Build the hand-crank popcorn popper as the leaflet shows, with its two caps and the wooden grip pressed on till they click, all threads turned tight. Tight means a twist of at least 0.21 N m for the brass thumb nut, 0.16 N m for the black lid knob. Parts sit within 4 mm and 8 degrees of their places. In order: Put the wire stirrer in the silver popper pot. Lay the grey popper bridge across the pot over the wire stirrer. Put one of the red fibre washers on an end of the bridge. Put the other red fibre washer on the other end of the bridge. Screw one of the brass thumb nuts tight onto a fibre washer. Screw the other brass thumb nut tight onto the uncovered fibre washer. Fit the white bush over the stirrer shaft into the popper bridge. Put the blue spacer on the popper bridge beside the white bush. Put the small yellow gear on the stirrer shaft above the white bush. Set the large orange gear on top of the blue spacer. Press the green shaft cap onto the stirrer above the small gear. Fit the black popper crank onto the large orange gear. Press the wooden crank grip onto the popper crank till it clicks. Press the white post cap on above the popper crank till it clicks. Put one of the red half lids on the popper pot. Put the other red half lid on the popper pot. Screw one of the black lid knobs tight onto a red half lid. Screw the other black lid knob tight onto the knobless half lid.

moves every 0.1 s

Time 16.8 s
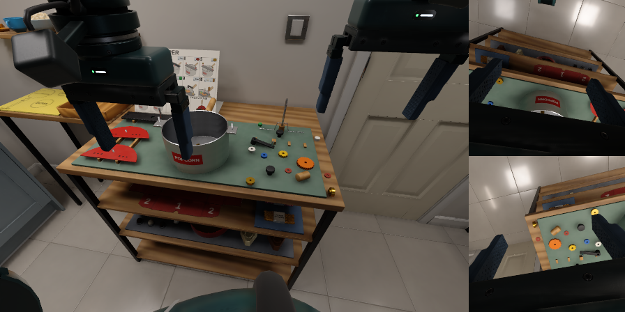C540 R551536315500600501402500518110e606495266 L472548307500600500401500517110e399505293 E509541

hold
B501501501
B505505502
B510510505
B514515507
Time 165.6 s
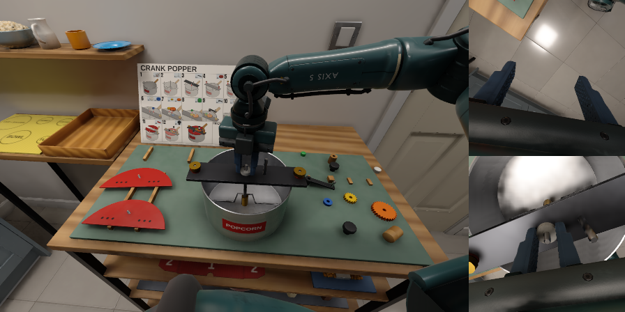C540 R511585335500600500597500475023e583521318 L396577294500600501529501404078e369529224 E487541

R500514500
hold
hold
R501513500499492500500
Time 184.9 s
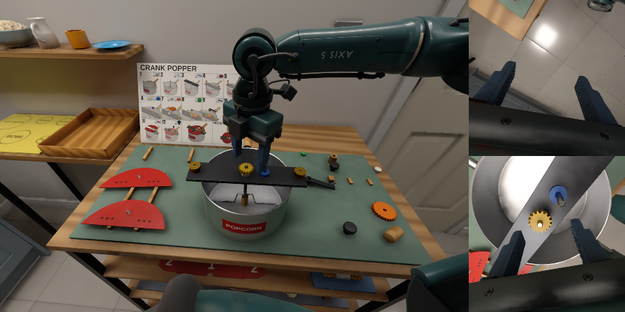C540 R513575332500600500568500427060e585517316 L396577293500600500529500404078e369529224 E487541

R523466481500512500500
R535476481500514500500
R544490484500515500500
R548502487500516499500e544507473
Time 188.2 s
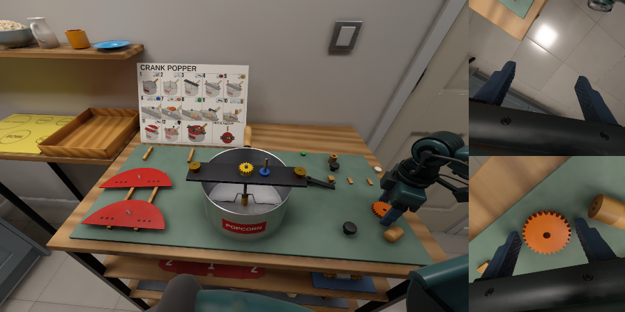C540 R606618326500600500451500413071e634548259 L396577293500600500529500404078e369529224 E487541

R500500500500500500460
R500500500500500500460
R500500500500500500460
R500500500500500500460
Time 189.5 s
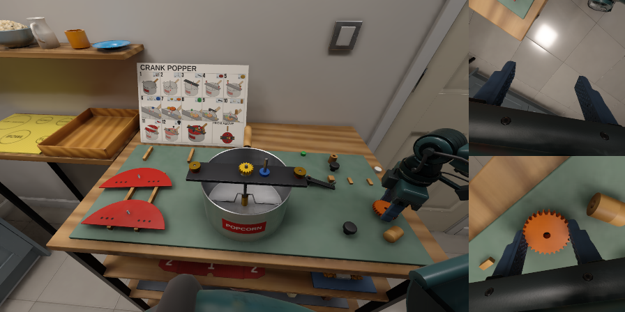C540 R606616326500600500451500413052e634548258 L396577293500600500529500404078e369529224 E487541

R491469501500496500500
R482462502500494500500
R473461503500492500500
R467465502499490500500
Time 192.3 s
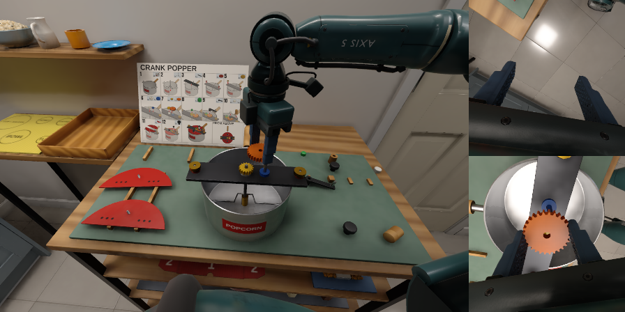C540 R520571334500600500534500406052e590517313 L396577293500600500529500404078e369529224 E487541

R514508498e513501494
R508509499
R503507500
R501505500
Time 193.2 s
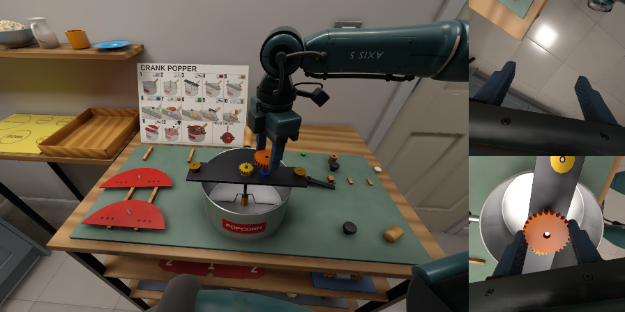C540 R523575333500600500534500406052e594518312 L396577293500600500529500404078e369529224 E487541

R501521500
R501517500501501500516
R501510500
R500503500500500500500
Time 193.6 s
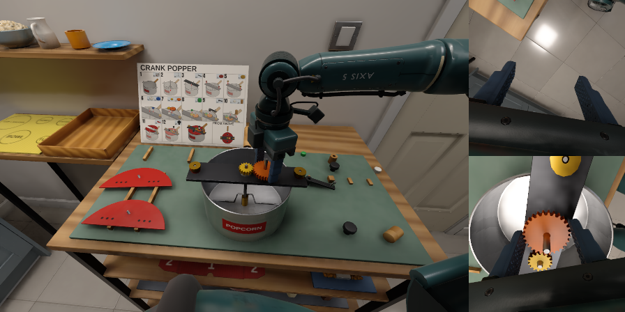C540 R523583333500600500533500406063e594521313 L396577293500600500529500404078e369529224 E487541

hold
hold
R500500500
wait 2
R501490501500500500462
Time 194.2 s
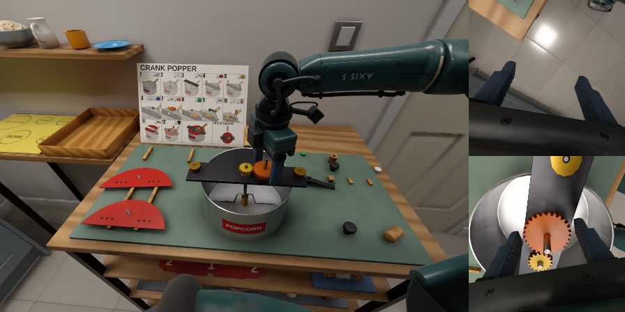C540 R523583333500600500533500406068e594521313 L396577293500600500529500404078e369529224 E487541

R503481504500502500500
R512481516500506500500
R523486528500509500500
R529495536500513500500
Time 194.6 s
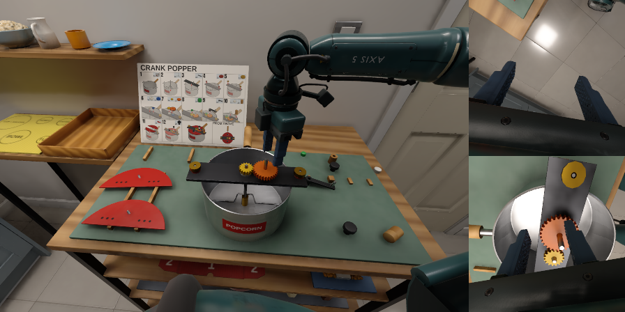C540 R527577338500600500528500404045e597520311 L396577294500600500529500404078e369529224 E487541

R531504539500515500500
R531511539500517499500
R531514538500518499500
R530516537501519500500
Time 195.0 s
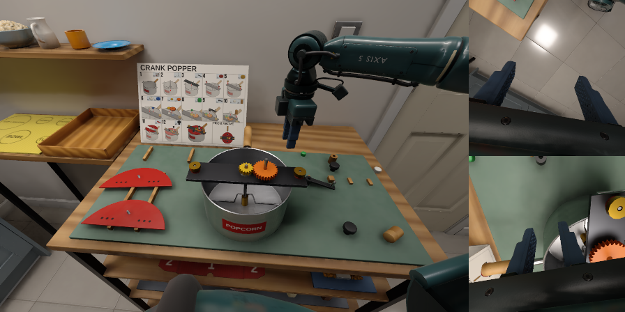C540 R542580357500600499500499400030e600524310 L396577293500600500529500404078e369529224 E487541

R529518536501519500500e499505502
R528521535500519499500e495507505
R527522535501519499500e493510507
R527526534501518500500
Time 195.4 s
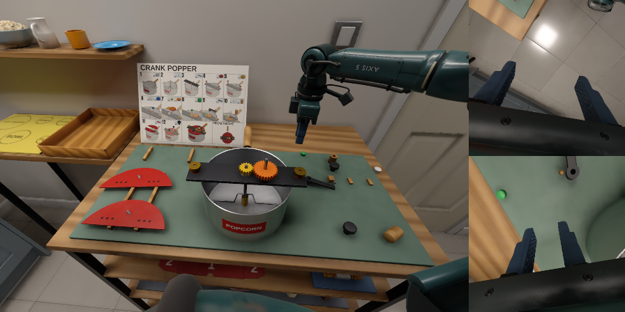C540 R555588372500600499471500404030e598528312 L396577293500600500529500404078e369529224 E487541

R526528532501517500500
R523532530501516500500
R520535526500514500500
R513535518500511500500
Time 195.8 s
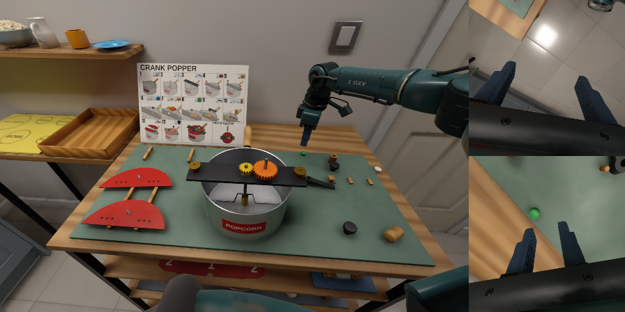C540 R567602385500600499449499414030e592535317 L396577293500600500529500404078e369529224 E487541

R507531510501507500500
R503518504501503500500
hold
hold
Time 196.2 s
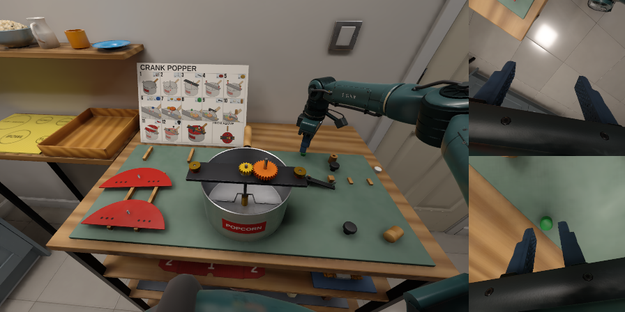C540 R569611388500600500443500418030e590540318 L396577293500600500529500404078e369529224 E487541

hold
R501508500
R501515500
R501516500
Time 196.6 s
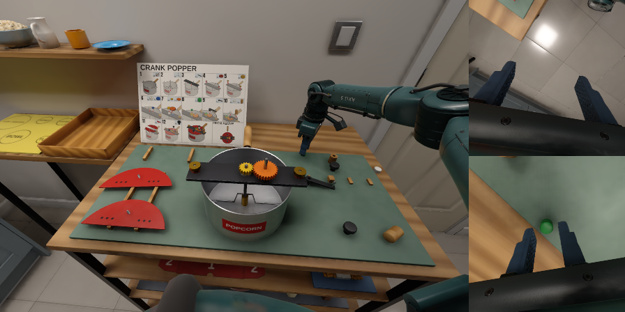C540 R569613388500600500443500418030e590542318 L396577294500600500529500404078e369529224 E487541

R500512500
R500506500
hold
hold
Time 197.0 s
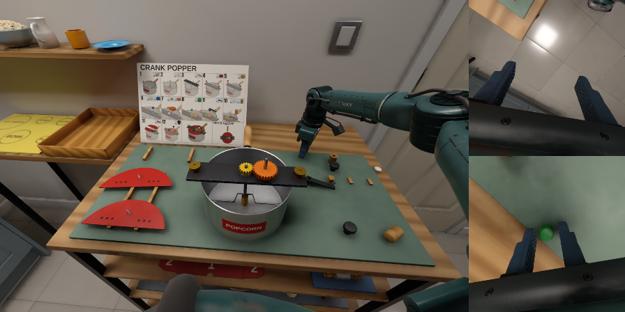C540 R569617388500600500443500418030e589543319 L396577293500600500529500404078e369529224 E487541

R500500500500500500470
hold
hold
hold
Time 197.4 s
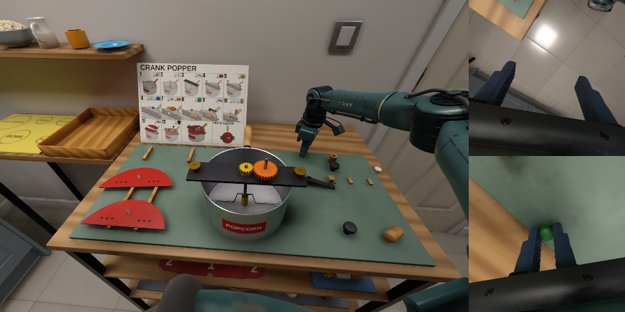C540 R569617388500600500443500418017e589543319 L396577293500600500529500404078e369529224 E487541

hold
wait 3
R499489499
R495478496500498500500
R484471488500494500500
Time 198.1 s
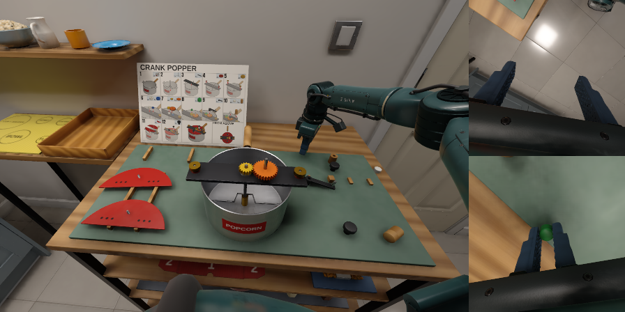C540 R568612387500600500444500417016e591541318 L396577293500600500529500404078e369529224 E487541

R473469480500490500500
R466469476500486500500
R464470473499483500500
R463472471499481500500
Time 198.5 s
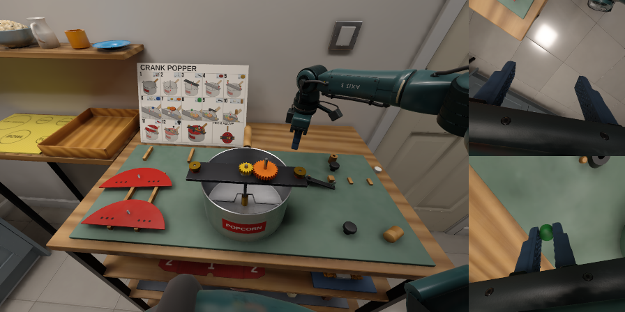C540 R556600379500600501459501409016e594533315 L396577293500600500529500404078e369529224 E487541

R463473471499480500500e498481497
R463474471499480500500
R463475470499479500500
R463477469499478500500
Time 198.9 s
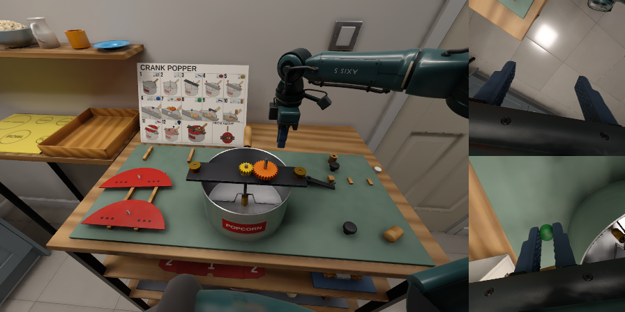C540 R537587364501600500493500400016e592525315 L396577293500600500529500404078e369529224 E487541

R463477468500479501500
R463478467500480501500
R463480465499481500500
R464483463499483500500
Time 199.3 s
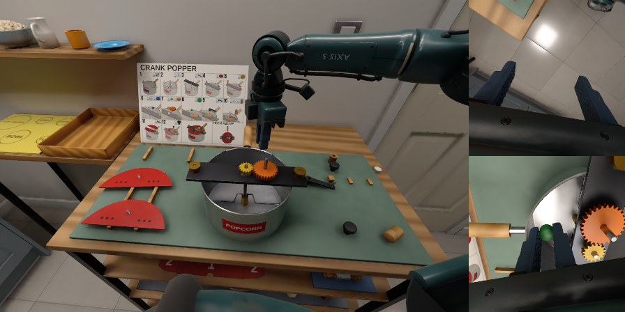C540 R523579352500600501521501402016e586520316 L396577293500600500529500404078e369529224 E487541

R467487462500485500500
R476495464500488500500
R485502469499492501500
R493503482499496501500
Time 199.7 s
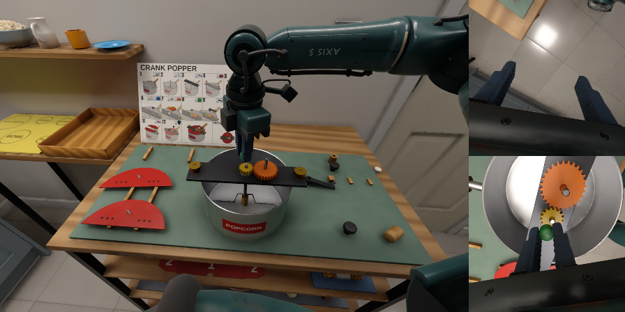C540 R509575335500600500542500409016e581517317 L396577293500600500529500404078e369529224 E487541

hold
R500500500
hold
R501501500
R505504503
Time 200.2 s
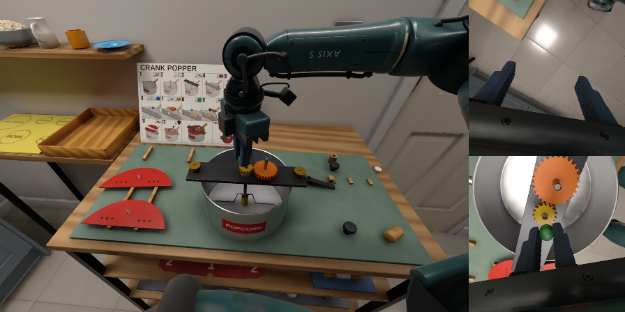C540 R509575333500600500543500409016e581517317 L396577293500600500529500404078e369529224 E487541

R509507505
R507509503
R503509501e501501500
R500508500e499499500
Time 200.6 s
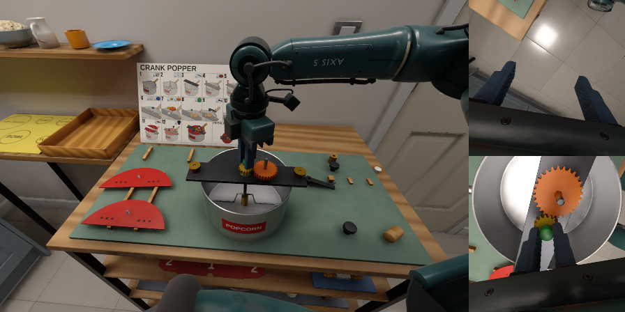C540 R511578334500600500543500410016e583519317 L396577293500600500529500404078e369529224 E487541

R500507500
hold
R500501500
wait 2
R500505500
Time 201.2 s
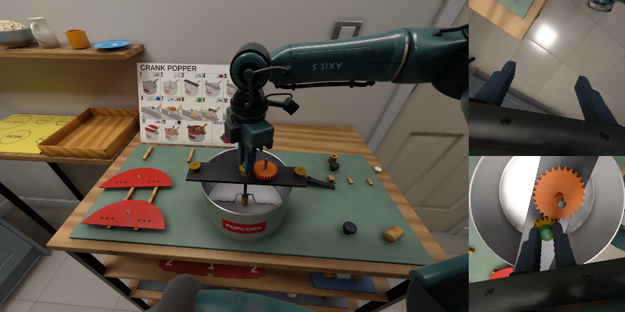C540 R511580334500600500542500409016e583519317 L396577293500600500529500404078e369529224 E487541

R500509500
R500513500
R501515500
R502516500
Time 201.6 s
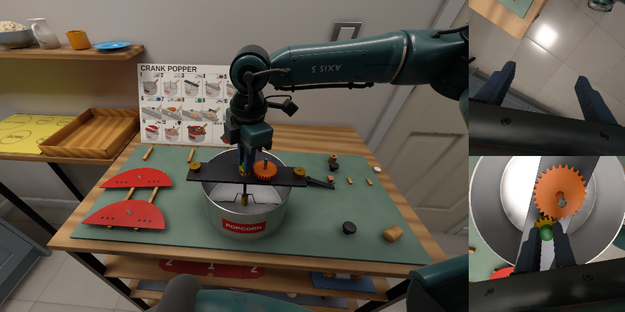C540 R511581335499600501542501409017e583520318 L396577294500600501529501404078e369529224 E487541

R502517500
R502514500
R502512500
R502506500
R501501500
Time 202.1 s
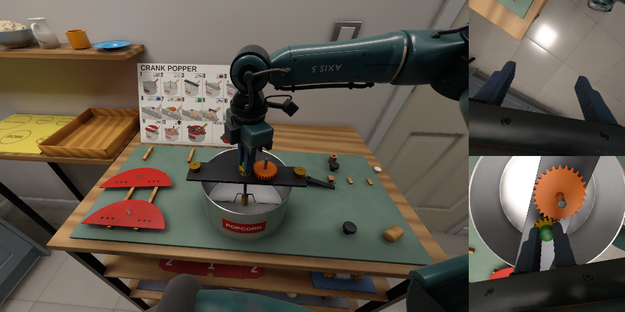C540 R511581335500600501542501409016e583520317 L396577294500600500529500404078e369529224 E487541

R500500500
hold
hold
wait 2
R500500500500500500514
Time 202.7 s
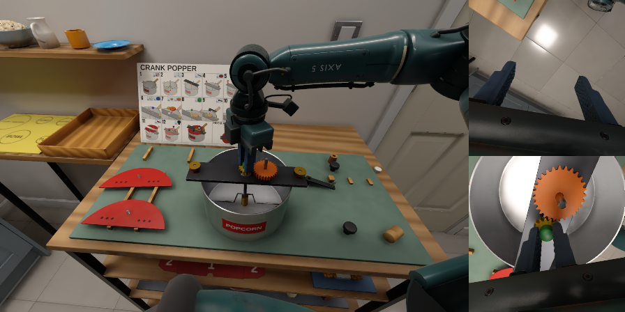C540 R511581334500600500542500409016e583519317 L396577293500600500529500404078e369529224 E487541

hold
hold
hold
hold
hold
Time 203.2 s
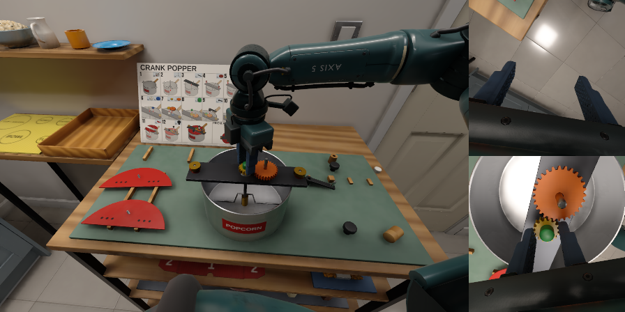C540 R511581334500600500543500409030e583519317 L396577293500600500529500404078e369529224 E487541

R500489500
R500478500
R500474500
R500476500
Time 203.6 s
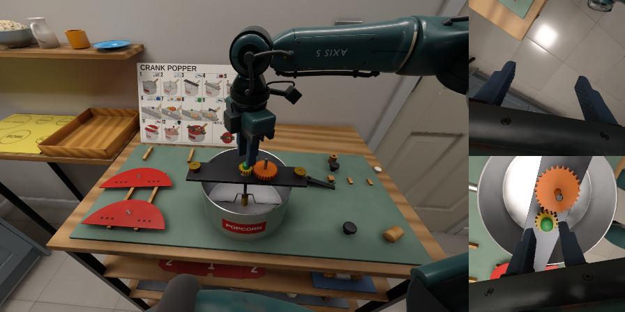C540 R511575334500600500542500409030e583516316 L396577293500600500529500404078e369529224 E487541

R500485500
hold
hold
hold
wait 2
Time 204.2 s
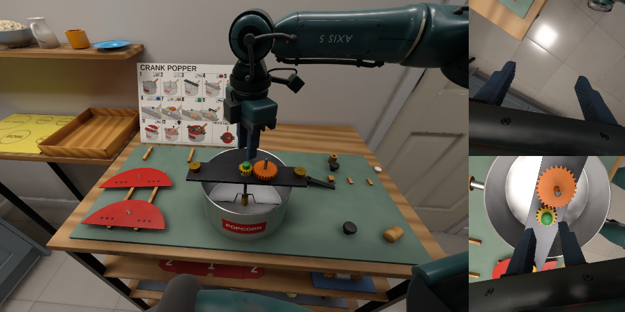C540 R511569334500600500543500409030e583515315 L396577293500600500529500404078e369529224 E487541

B499496497
B497489492
B496482487
B494476482
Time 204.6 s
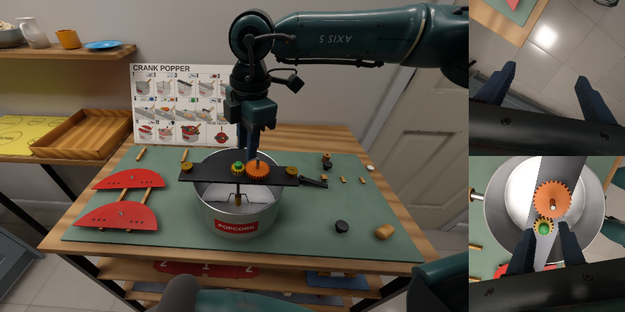C540 R511569334500600500543500409030e583515316 L396577294500600500529500404078e369529224 E487541

B493472479
B492469477
B492468477
B492469477
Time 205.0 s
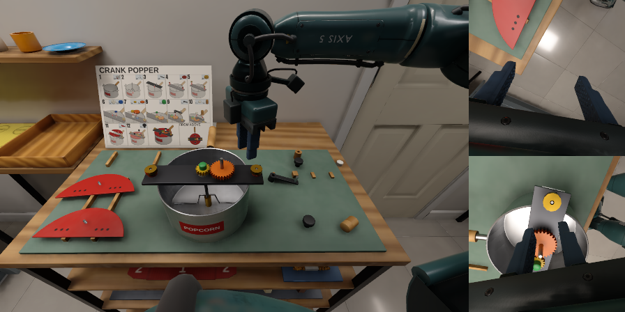C540 R511570334500600500542500409030e586515315 L396577293500600500529500404078e371529225 E487541

B492472479
B494477482
B496483487
B498490493
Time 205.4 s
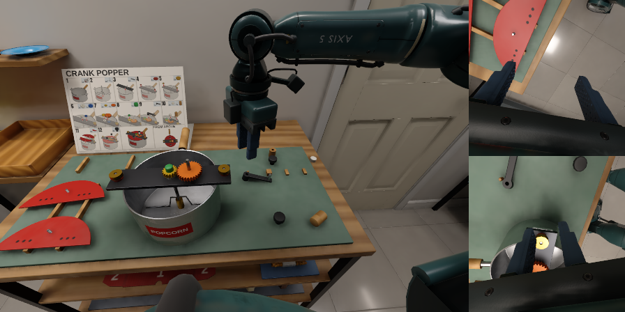C540 R511570334500600500543500409030e583515315 L396577293500600500529500404078e368529224 E487541

hold
hold
hold
hold
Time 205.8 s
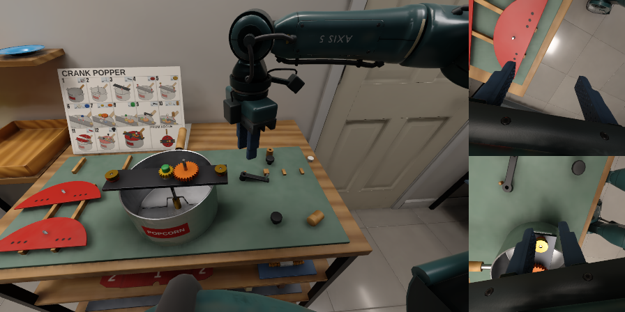C540 R511570334500600500543500409030e583515315 L396577293500600500529500404078e369529224 E487541

hold
R502505507500487501497
R504511515501472502500
R505518517501462503500
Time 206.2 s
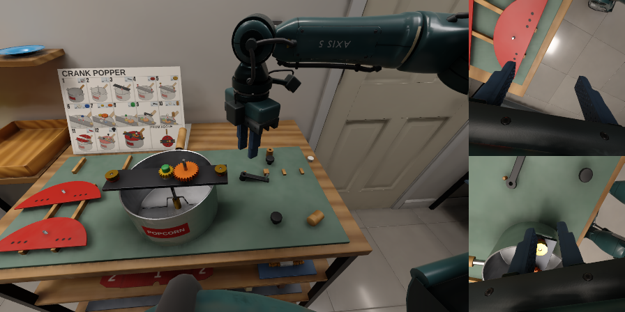C540 R512571337499600500555501416027e584518316 L396577294500600500529500404078e369529224 E487541

R504522516501457504500
R503523514502455504500
R503522513504455504500
R503521512504454504500e508514500
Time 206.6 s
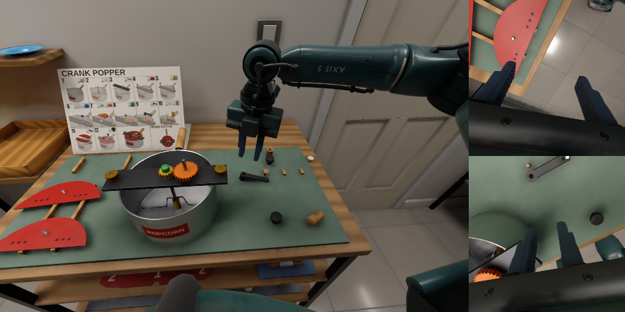C540 R514580343494600501594506467027e588527317 L396577293500600500529500404078e369529224 E487541

R503520511505454503500
R503520511505455503500
R503521511506454503500
R503521512507454504500
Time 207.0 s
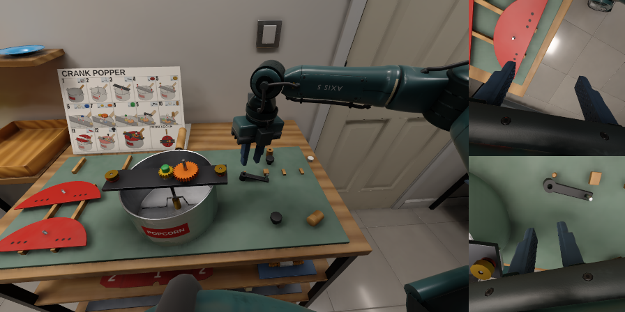C540 R516591349488599502590510543027e590533318 L396577293500600500529500404078e369529224 E487541

R503522511507454504500
R503523512507455503500e502512500
R503525513508456503500
R503526513508461503500
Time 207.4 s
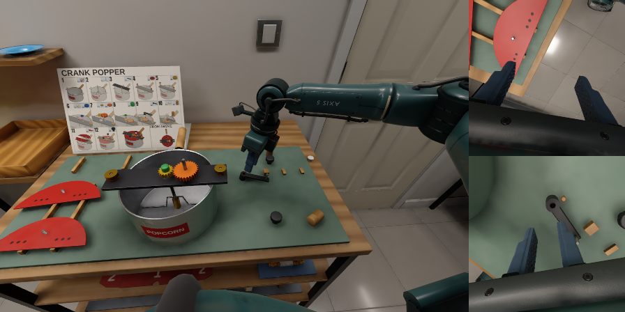C540 R517599354483598502549507587027e591539317 L396577293500600500529500404078e369529224 E487541

R504524512507469502500
R502514508504482501500
hold
hold
